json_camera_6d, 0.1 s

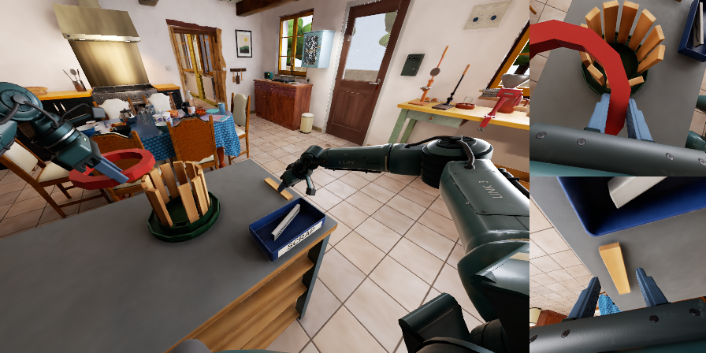R 89 42 723, -30 49 82, -82 32 -48, 56. L -377 -2 461, 32 59 74, 68 41 -61, 26. Base. Camera 490, 0 -83 -56
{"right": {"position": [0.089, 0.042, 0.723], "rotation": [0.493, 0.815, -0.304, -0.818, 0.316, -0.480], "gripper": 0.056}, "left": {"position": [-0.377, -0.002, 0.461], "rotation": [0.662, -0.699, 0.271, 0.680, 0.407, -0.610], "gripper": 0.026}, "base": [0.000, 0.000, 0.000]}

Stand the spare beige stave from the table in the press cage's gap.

{"right": {"position": [0.090, 0.047, 0.726], "rotation": [0.492, 0.816, -0.303, -0.819, 0.315, -0.480], "gripper": 0.056}, "left": {"position": [-0.377, -0.003, 0.460], "rotation": [0.664, -0.698, 0.268, 0.680, 0.416, -0.604], "gripper": 0.000}, "base": [0.000, 0.000, 0.000]}
